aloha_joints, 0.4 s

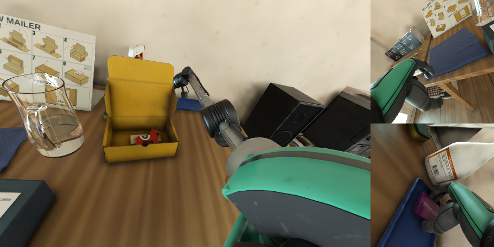R joints 83 43 -18 27 72 -70 -94, 706 -544 771, 34 -21 -92, 63 78 5, 55, tips 15 12 124, 24 82 125, 6 82 125, -10 40 66, -21 39 60. L joints 4 47 44 135 75 -83 -4, 452 350 888, 24 -9 -97, -91 33 -26, 57, tips 15 -11 124, 24 -83 125, 6 -83 125, -10 -41 66, -21 -39 60. Torso joints 114. Base. Head -49 26. Camera 197 -69 1155, 43 -68 -60, -71 -66 23
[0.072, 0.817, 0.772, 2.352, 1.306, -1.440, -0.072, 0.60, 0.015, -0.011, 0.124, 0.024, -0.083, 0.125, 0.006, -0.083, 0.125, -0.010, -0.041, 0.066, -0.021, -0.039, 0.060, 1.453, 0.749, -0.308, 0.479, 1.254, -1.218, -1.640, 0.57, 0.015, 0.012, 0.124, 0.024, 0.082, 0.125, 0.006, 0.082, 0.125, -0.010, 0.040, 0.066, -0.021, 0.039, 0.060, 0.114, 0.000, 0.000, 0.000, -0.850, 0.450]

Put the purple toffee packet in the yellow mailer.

[0.071, 0.815, 0.774, 2.352, 1.307, -1.441, -0.073, 0.60, 0.015, -0.011, 0.124, 0.024, -0.084, 0.125, 0.006, -0.082, 0.125, -0.010, -0.041, 0.066, -0.021, -0.039, 0.059, 1.452, 0.773, -0.312, 0.551, 1.241, -1.258, -1.582, 0.49, 0.015, 0.018, 0.124, 0.024, 0.078, 0.125, 0.006, 0.078, 0.125, -0.010, 0.040, 0.065, -0.021, 0.039, 0.059, 0.115, 0.000, 0.000, 0.000, -0.849, 0.451]
